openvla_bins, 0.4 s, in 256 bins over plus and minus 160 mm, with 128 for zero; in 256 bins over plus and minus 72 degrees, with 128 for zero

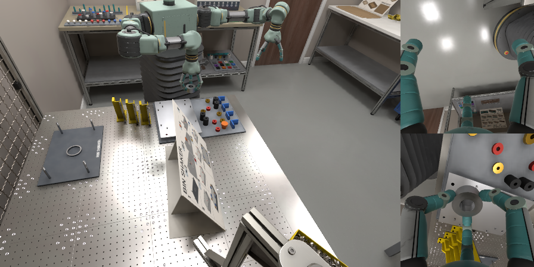R -50 -246 1165, -6 72 69, 7 69 -72, 43, tips 0 -29 146, 25 15 146, -26 15 146. L 403 -466 1327, -6 72 69, -84 34 -43, 142, tips 0 82 147, 71 -41 147, -71 -41 147. Base. Camera 767, 6 -72 -69

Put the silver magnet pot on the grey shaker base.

72 136 76 126 150 149 51 128 128 128 128 128 128 128 128 128 128 128 128 128 128 128 255 128 128 128 128 128 128 128 128 128 128 128 128
